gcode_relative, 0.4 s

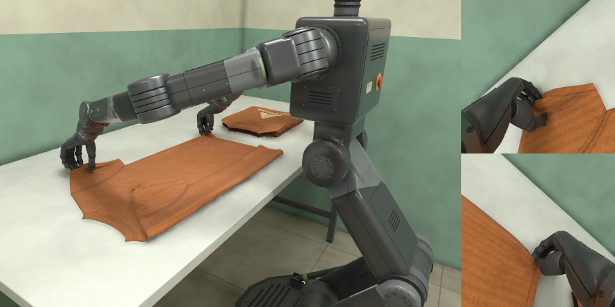R 537 -125 22, 0 0 -100, 100 0 0, 0, tips 14 50 120, 23 56 126, 3 56 126, -12 49 122, -28 51 109. L 648 359 15, 0 0 -100, -100 0 0, 38, tips 16 -23 123, 21 -75 125, 4 -77 125, -13 -75 122, -28 -77 110. Base. Camera -286 961 481, 50 -78 -37, -83 -55 3

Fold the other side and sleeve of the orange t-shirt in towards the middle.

T2 G91 G1 X-2.2 Y0.1 Z0.1 A0.0 B0.0 C0.0 S18.5
T2 M100 (thumb) 0.2 -5.4 -0.9
T2 M100 (index) 0.0 6.0 0.0
T2 M100 (middle) 0.0 4.9 -0.1
T2 M100 (ring) 0.0 5.7 0.0
T2 M100 (little) 0.0 6.2 -0.4
